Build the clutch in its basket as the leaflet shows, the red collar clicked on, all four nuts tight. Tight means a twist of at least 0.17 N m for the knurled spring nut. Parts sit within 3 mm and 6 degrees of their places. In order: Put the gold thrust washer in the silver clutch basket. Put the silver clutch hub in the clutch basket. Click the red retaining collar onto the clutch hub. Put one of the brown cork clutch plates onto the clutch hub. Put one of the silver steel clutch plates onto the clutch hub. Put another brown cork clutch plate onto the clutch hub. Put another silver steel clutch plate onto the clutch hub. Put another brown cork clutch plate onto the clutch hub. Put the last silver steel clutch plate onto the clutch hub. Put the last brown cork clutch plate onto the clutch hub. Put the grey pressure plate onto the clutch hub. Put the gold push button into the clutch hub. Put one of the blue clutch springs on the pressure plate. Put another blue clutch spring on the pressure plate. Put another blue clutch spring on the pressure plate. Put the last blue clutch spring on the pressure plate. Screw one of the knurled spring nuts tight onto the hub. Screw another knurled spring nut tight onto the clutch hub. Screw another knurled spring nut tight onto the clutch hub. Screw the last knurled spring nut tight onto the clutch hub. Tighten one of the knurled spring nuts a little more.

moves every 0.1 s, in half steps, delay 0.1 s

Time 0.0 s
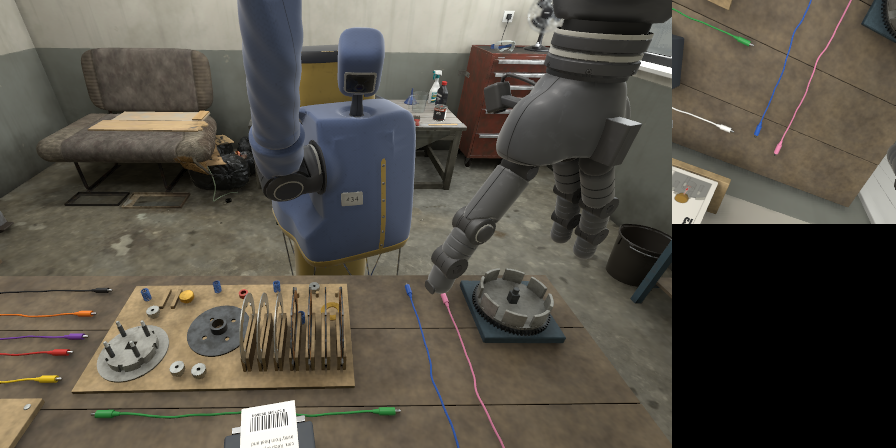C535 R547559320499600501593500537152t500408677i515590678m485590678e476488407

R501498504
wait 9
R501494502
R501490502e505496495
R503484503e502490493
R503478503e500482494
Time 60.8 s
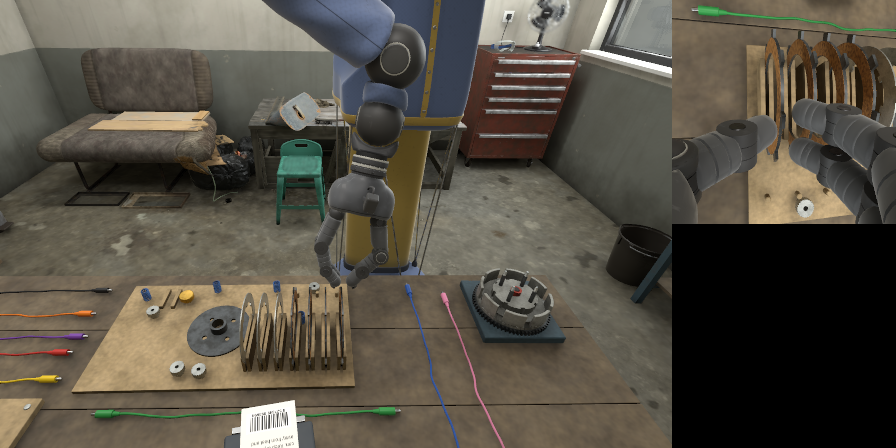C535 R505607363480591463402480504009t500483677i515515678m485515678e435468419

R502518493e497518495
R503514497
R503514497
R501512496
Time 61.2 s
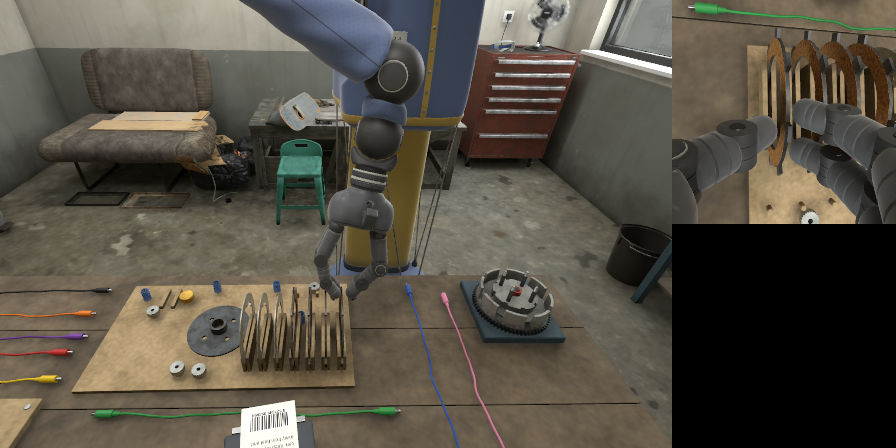C535 R505612361480591463402480504009t500483677i515515678m485515678e436472418

R501506498
hold
hold
hold
hold
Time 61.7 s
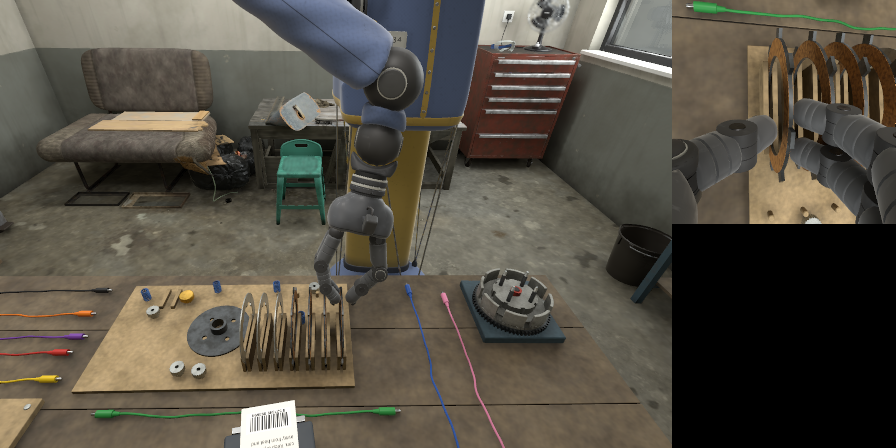C535 R505613360480591463402480504009t500483677i515515678m485515678e436474417

R499498502t500505500i500496500m500496500
R497496503t500506500i500495500m500495500
R499496502t500506500i500495500m500495500
Rt500505500i500495500m500495500
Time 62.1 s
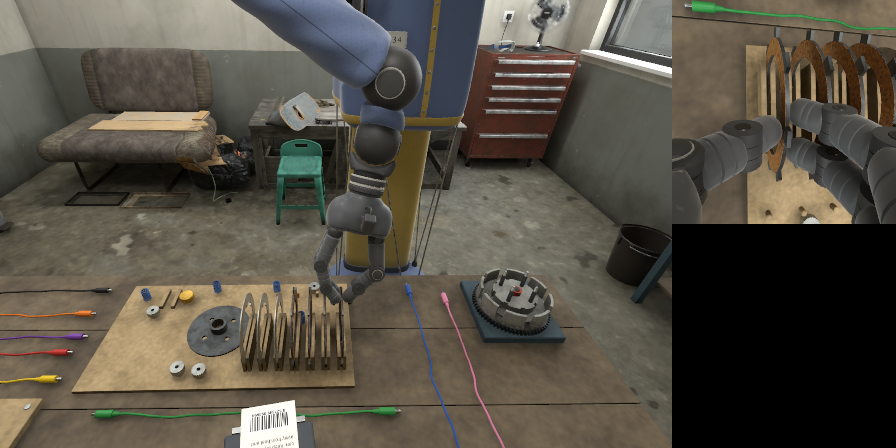C535 R505613360481591463402480504002t500488677i515512678m485512678e435474417

Rt500506497i500496498m500496498
Rt500516492i500488494m500488494
Rt500525485i500480490m500481490
R502496501t500527484i500479489m500479489
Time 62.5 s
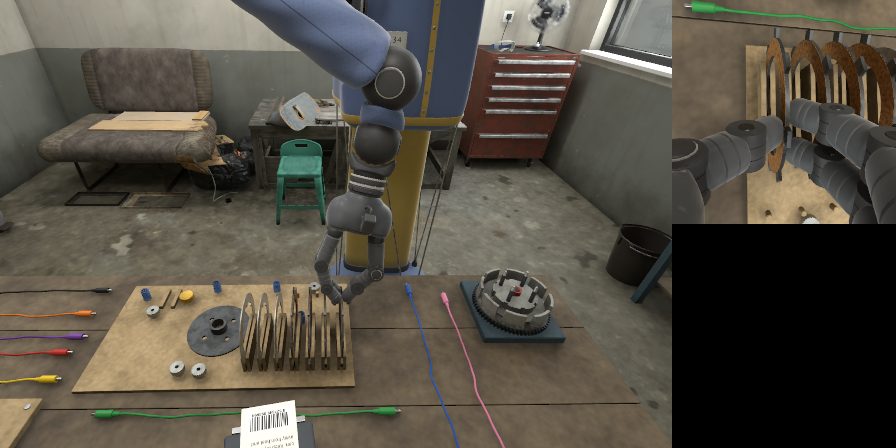C535 R505613360481591463402481504000t500490676i515510678m485510678e435474417

R502486506i500478490m500479490
R501476510
R501470510499500496500
R502466506500498494500i500479489
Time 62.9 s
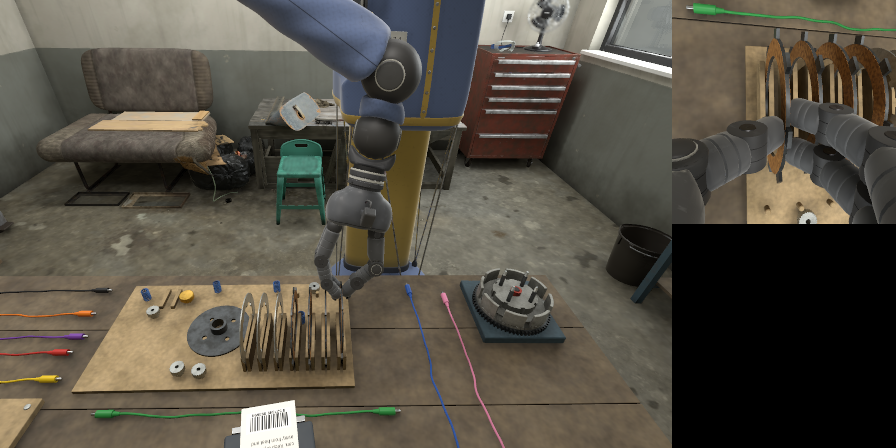C535 R505610361481591463402481504000t500491676i515510678m485510677e435473418

R501460504500498494500
R501450502500498494500
R501440502500498494500
R507436504500496494500e472472528
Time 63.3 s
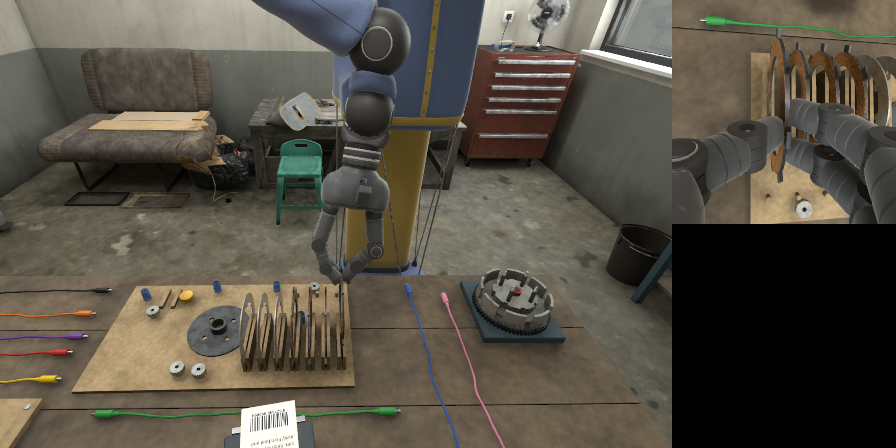C535 R504601362487592463401486502000t500490676i515510678m485510677e428469423

R533444508500498494500e495470514
R564458514502498491500
R585478517507496480500
R594492518510494466500
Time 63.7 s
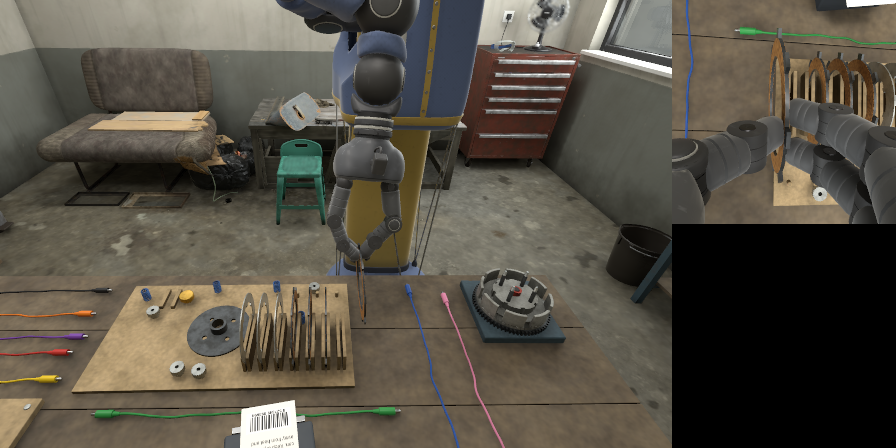C535 R514590364494593464400493500000t500490676i515510677m485510677e427462426

R590502519513492457500e445558513
R588506520514492451500e438570517
R586510519513490449500e433582520
R585512517513490447500e437596519
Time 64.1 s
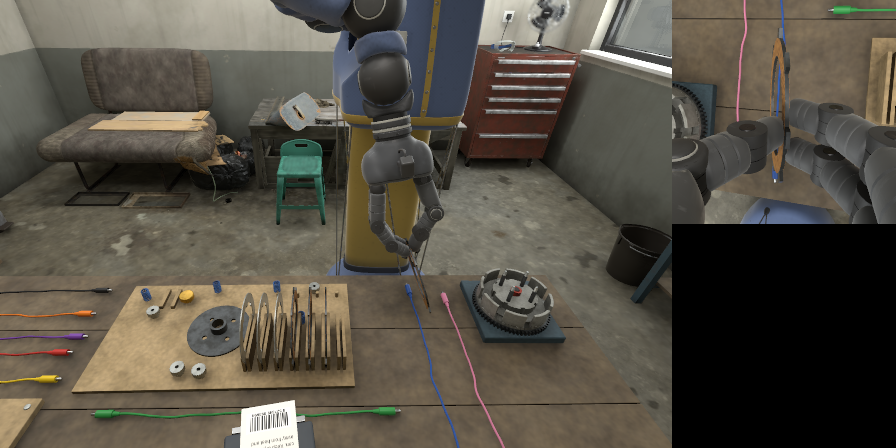C535 R535592368526593474403525496000t500490676i515510677m485510677e419472427

R583514515515490446500e444604517
R579518516515490446500e449608518
R581522518513490447500e464612512
R583524517513492447500
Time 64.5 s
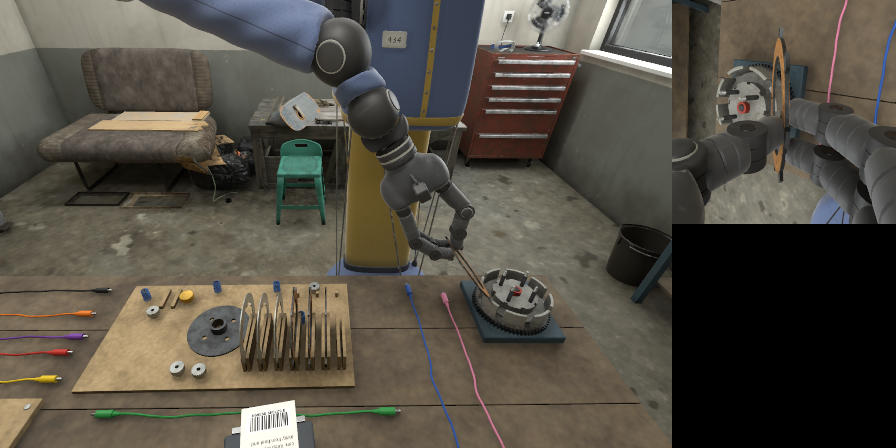C535 R554595372560579487420560494000t500490676i515509677m485510677e410491430

R586530519513492449500
R585534517512492453500
R577536517510494460500
R560536515507496471500
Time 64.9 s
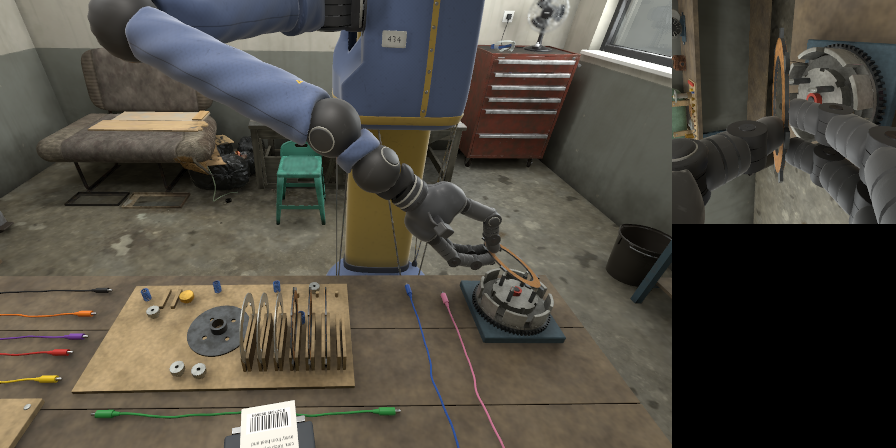C535 R573601376584555499445584498000t500490676i515509677m485510677e409515428

R536534509502498483500
R518528506500500492500
R505516503e501516502
Re502506499
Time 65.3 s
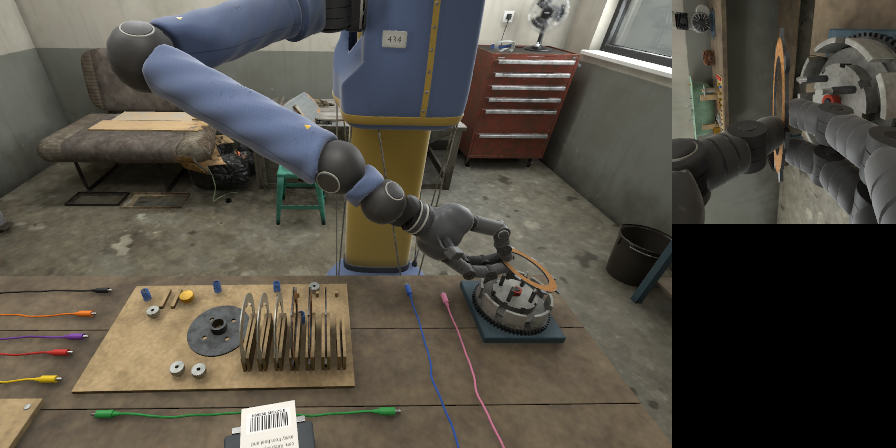C535 R580607377589546501454589499000t500490676i515509677m485510677e412529427

R502498501
hold
hold
hold
R507508504501502504500
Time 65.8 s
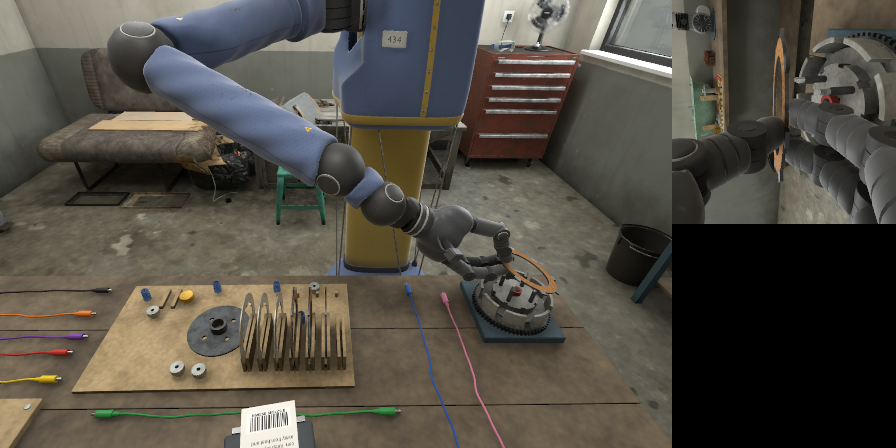C535 R580608377589545501455589499000t500490676i515509677m485510677e412529427

R512520507502502508500
R512528507502500508500
R507532504
R505532503501500502500
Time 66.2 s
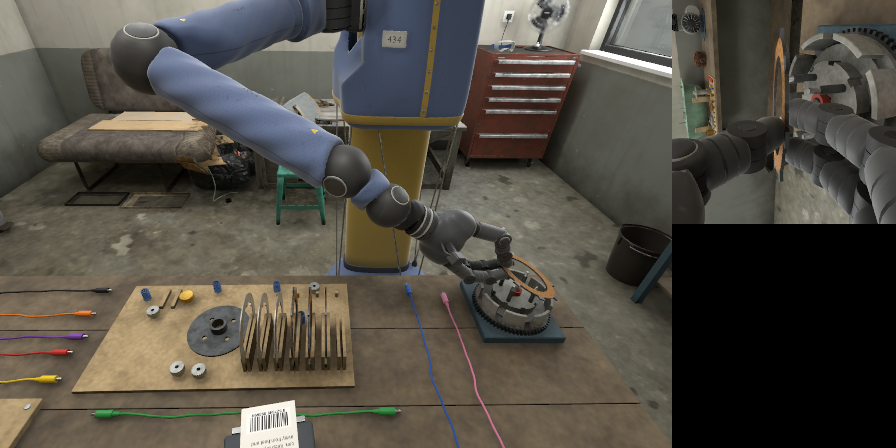C535 R582612378587549501451587500000t500490676i515509677m485510677e415530425

R501528502
R501522502e504510499
R501516502e504508499
R502512501e504508499
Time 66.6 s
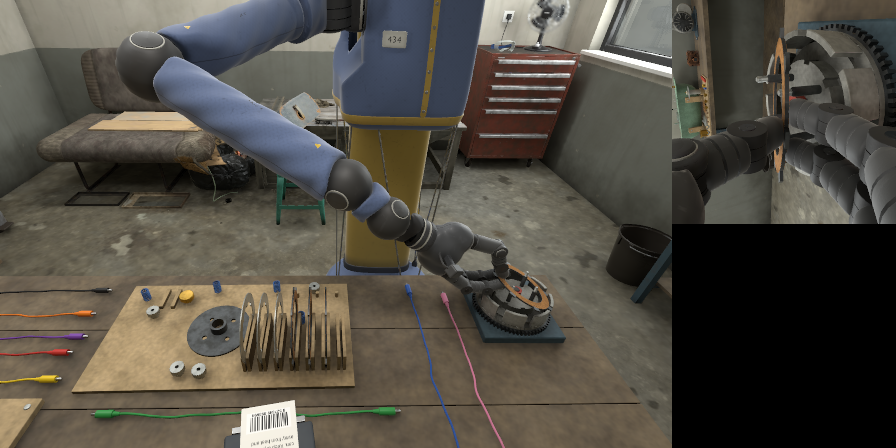C535 R582619378587550502450587501000t500490676i515509677m485510677e416533425

R503512503
R502506501
R502502501
hold
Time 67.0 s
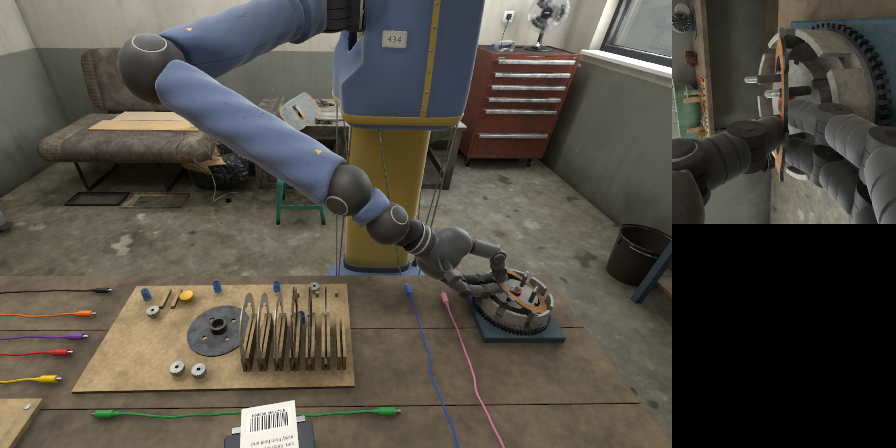C535 R582621378587550501450587501000t500490676i515509677m485510677e417534425

hold
R502498501t500514494i500490496m500489496
R502494501t500501500i500499500m500499500
R497496503t500499500i500501500m500501500
R490498503t500498499i500502499m500503499
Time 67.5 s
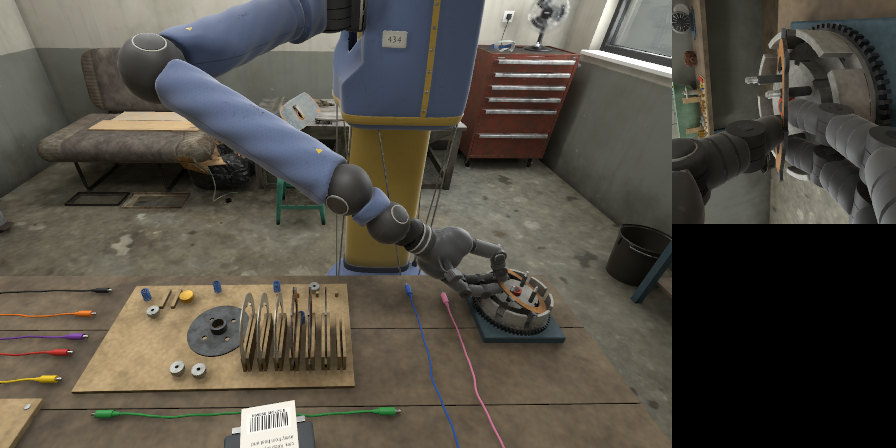C535 R582621378587550501450587501000t500489677i515510678m485511678e417533425

R488500501t500498499i500502499m500503499
R488500501
R488500503i500501500m500501500
R490500503t500498500
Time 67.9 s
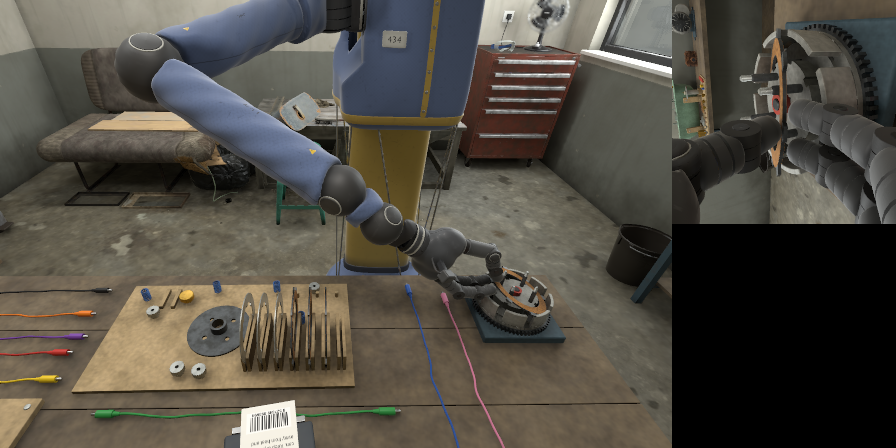C535 R579621378587550501450587501004t500486676i515512677m485514677e415533426

R492502502
R492502502i500501500
R488506501i500501501
R486510502
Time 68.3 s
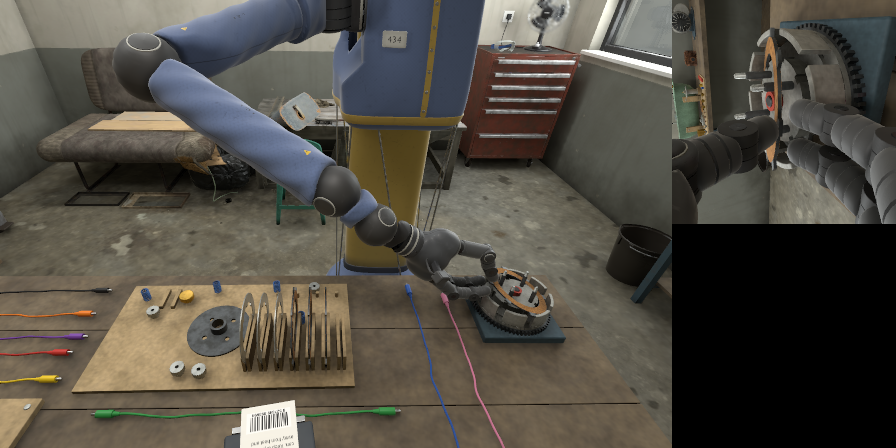C535 R576622378587550501450587501006t500484676i515513677m485514677e413534427

R486504502
R490494503m500501501
Ri500501500
R502496501
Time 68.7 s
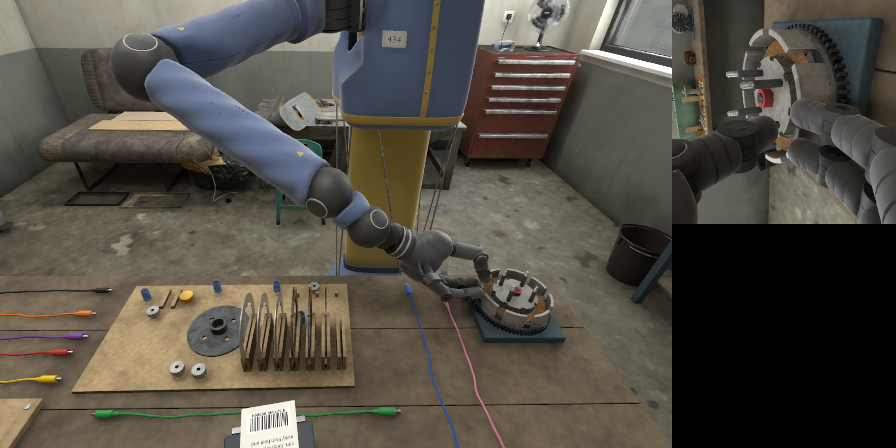C535 R573623378587550501450587501007t500484676i515514678m485514678e411534429

hold
hold
R486482502499500502500t500499500
R467466499497500505500
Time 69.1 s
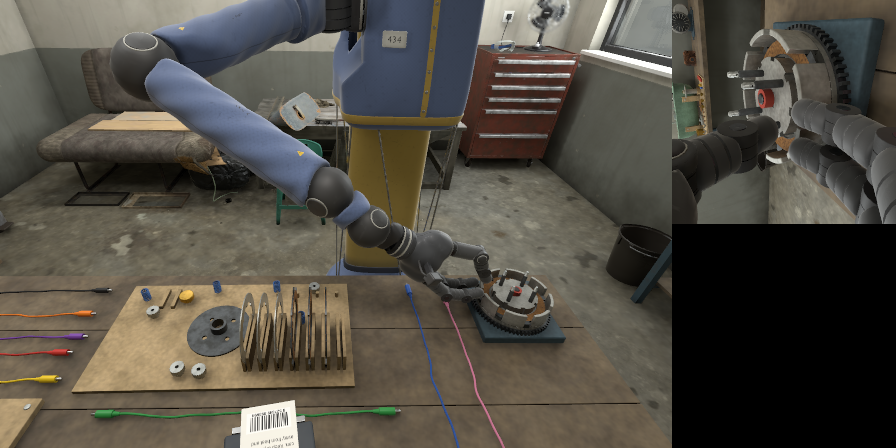C535 R573622378587550501450587501008t500484676i515515678m485515678e411534429

R441460497496502507500e461456525
R422462494495502512500e454446531
R409464493492502515500e452442536
R407468492490502517500
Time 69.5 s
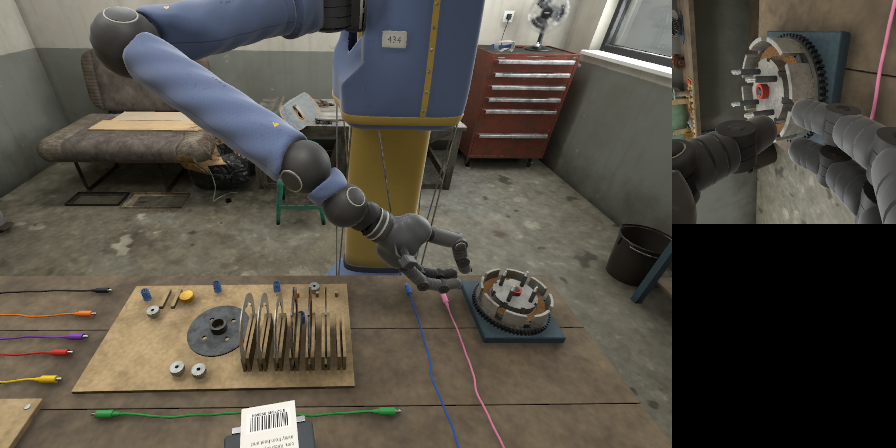C535 R558615377583556498444583498009t500483676i515515678m485515678e403524434

R405470492491502519500
R405474492491502521500
R403476493490502523500
R403476493488504524500e464446543
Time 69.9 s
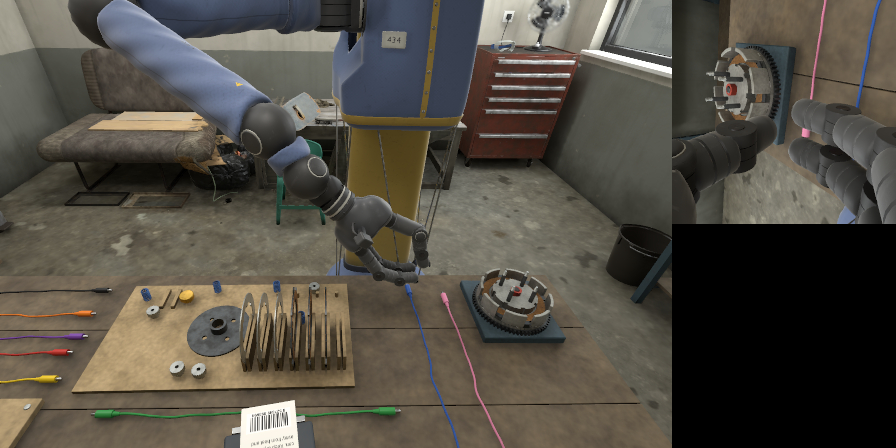C535 R536609374574566491433574493009t500483676i515515678m485515678e392512444

R403478493488504524500
R404480490488502524500
R404484490488502526500
R404482490488504526500
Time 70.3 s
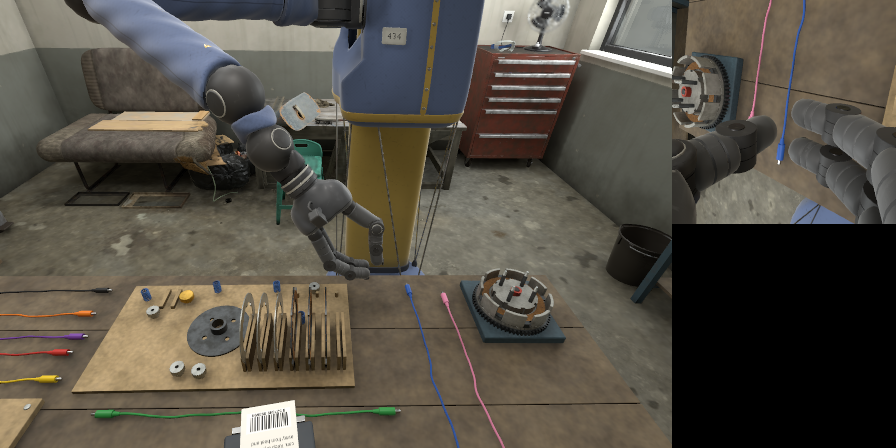C535 R514605372562577482421561488009t500483676i515515678m485515678e384502454

R405484492490504523500e476472542
R402484491490504523500e475474544
R402484489489504522500e476482544
R404486488489502522500e479484539
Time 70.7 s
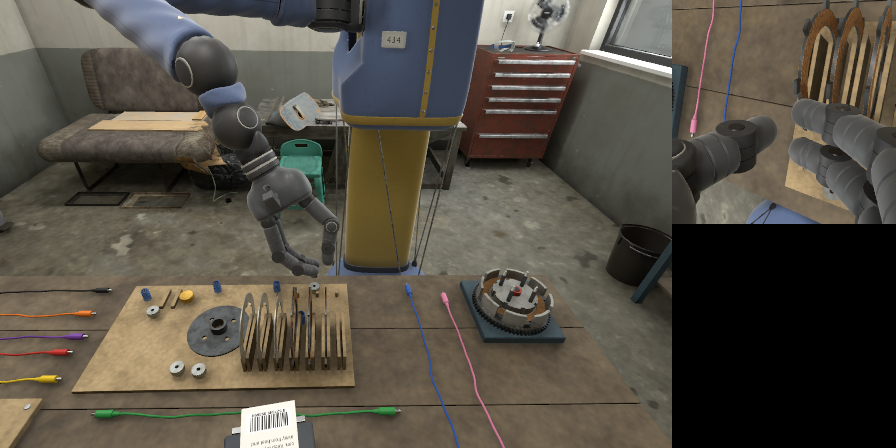C535 R491602369548584473412546486009t500483676i515515678m485515678e378496464

R404494488491502521500e477494539
R405494486493504519500e481496536
R416500487493504514500e482500534
R435504488495502512500
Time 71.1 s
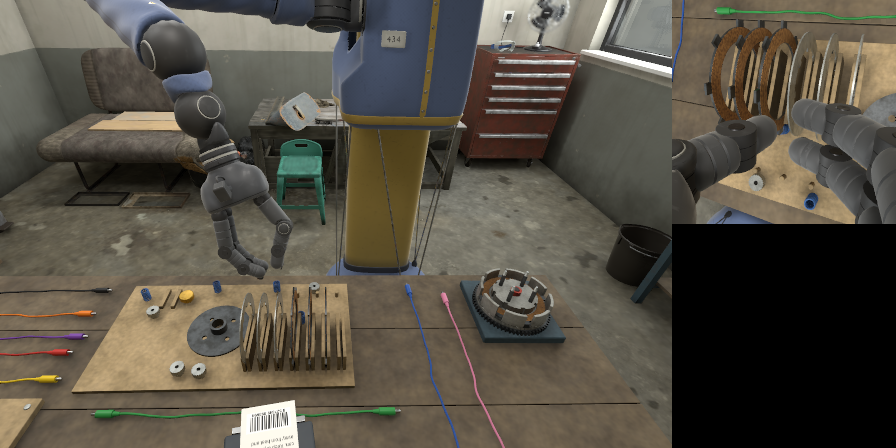C535 R470602365536587467407533485009t500483676i515515678m485515678e372494474

R458512489
R480516489499500504500
R497512495499500502500
hold
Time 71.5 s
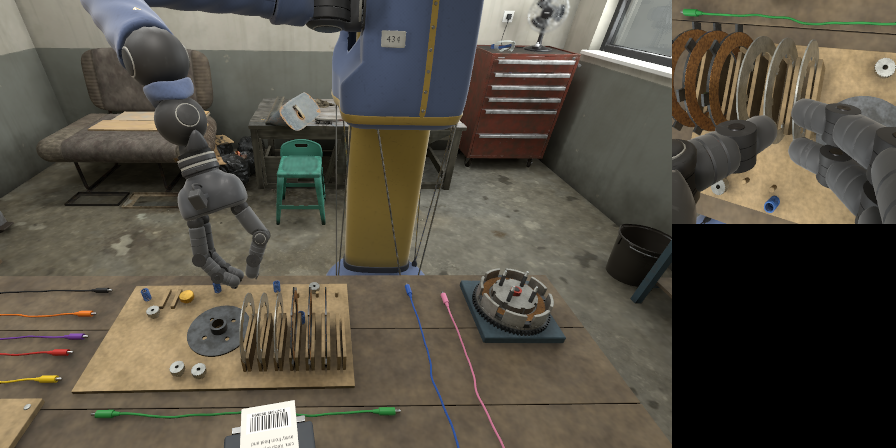C535 R461605363532588465405529485009t500483676i515515678m485515678e371495476

hold
hold
hold
hold
hold
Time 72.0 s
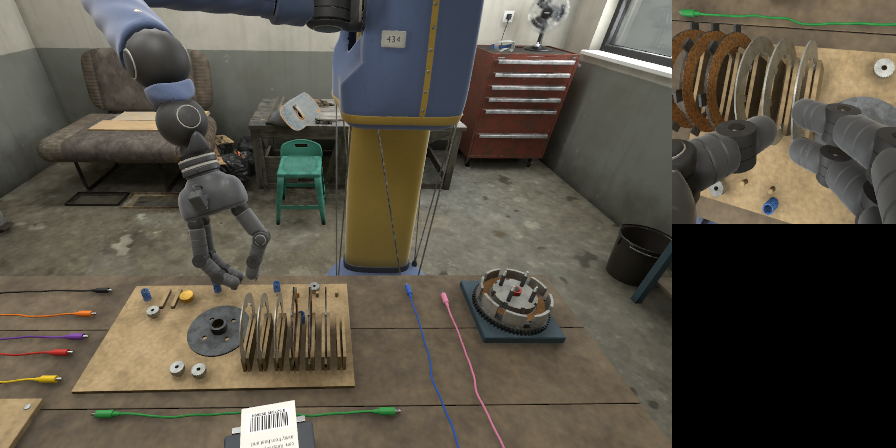C535 R461605363532588465405528485009t500483676i515515678m485515678e371495476

R502496501
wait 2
R503510495
R503522489
R503526489499498498500
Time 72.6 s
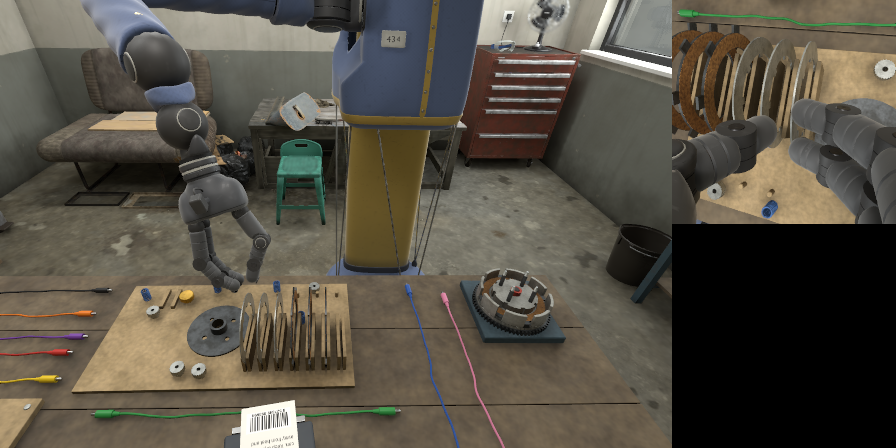C535 R461607362532588465405528485009t500483676i515515678m485515678e371495475

R502524493
R501516496
R501512496
R503512495
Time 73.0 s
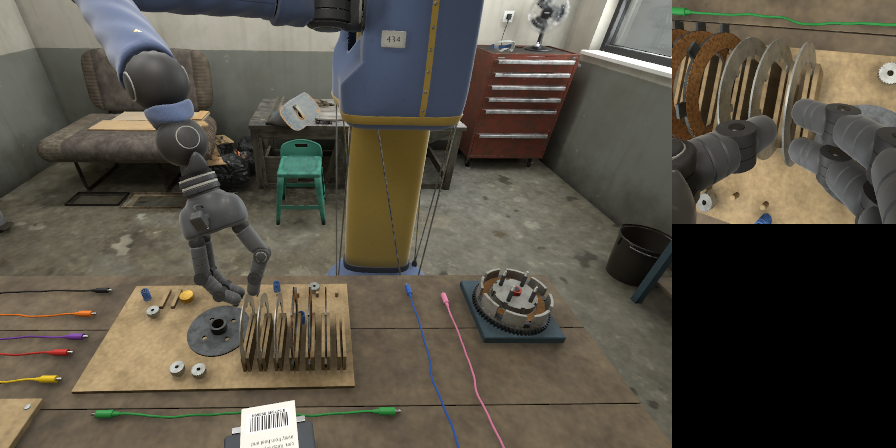C535 R462612359533588465406529484009t500483676i515515678m485515678e372498473

R503512495
R501506498
hold
hold
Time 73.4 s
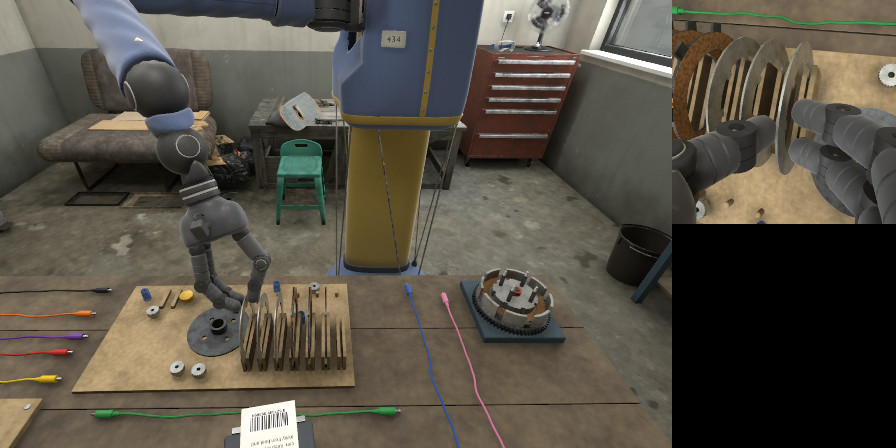C535 R461615358533588465406529484009t500483676i515515678m485515678e373499471

hold
hold
R507496502t500503500i500496500m500496500
Rt500504500i500495500m500495500
R505496503i500495500m500495500
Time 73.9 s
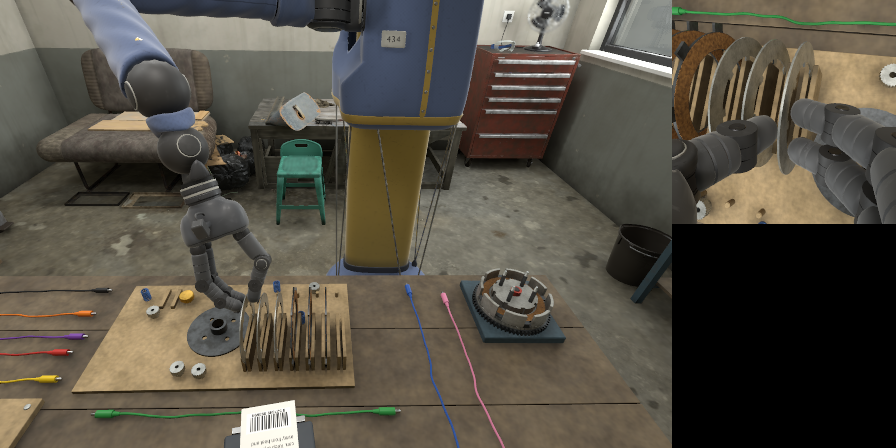C535 R462615358533588465406529484006t500485676i515513678m485513678e373499471

Rt500504501i500495500m500494500
Rt500504499i500497499m500496499
Rt500514493i500489495m500489495
Rt500523486i500482490m500482490
R503494503t500526485i500479489m500479489
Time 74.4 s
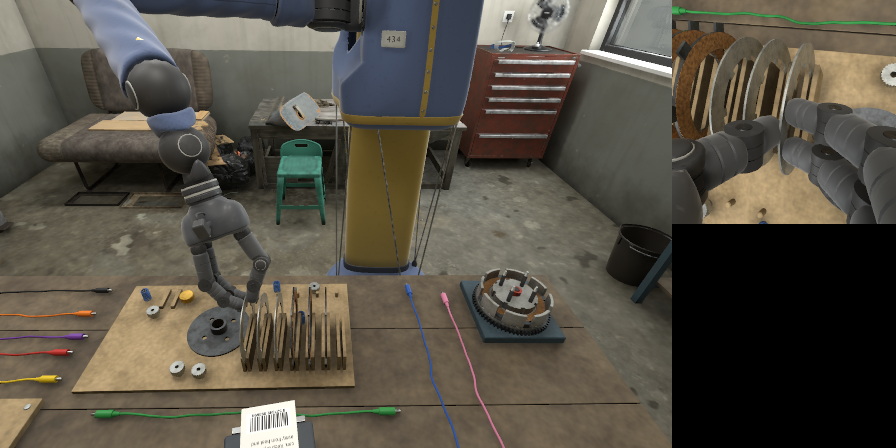C535 R462615359533588465406529484000t500488676i515509678m485509678e373499471

R503484505i500479490e501490502
R505476509501502502500m500479490e501488502
R506470509499506513500e508480490
R508464506498510525500
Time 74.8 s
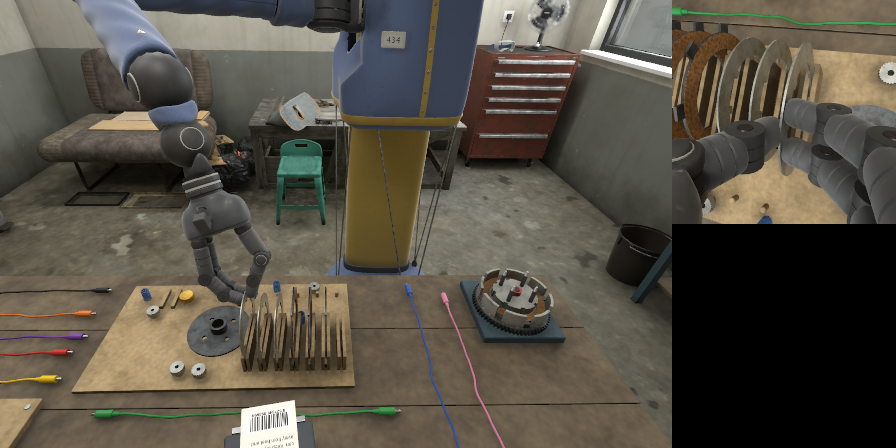C535 R462612360530588464405527486000t500489675i515508677m485508677e373497472

R511456503500512531500
R511450501500514531500
R509440502501514533500
R509428502500514531500
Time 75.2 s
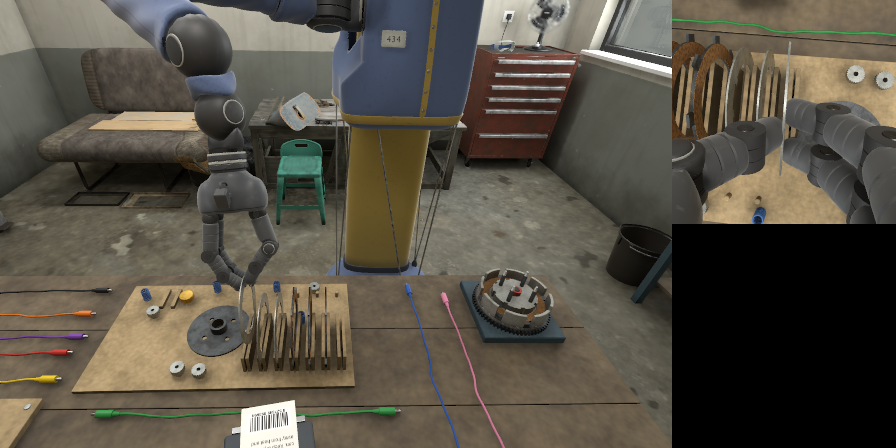C535 R463603360507592462400505494000t500491675i515508678m485508678e380488463

R511416503501508518500e536442472
R512408505501502504500e513452503
R522404506502500493500e500464516
R539404508504498484500e498474517
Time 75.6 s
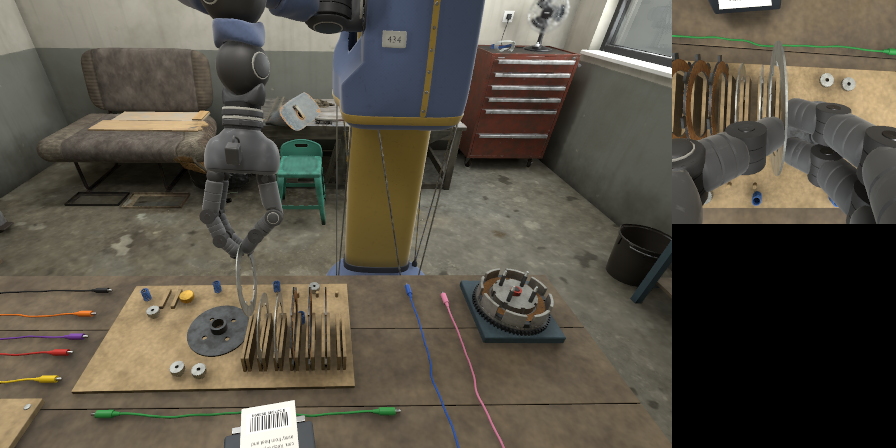C535 R465585360496592462400496499000t500491674i515508678m485508678e387475458

R560418509507496480500e501480510
R579434510508496477500
R592454513508496475500
R599472515507496473500
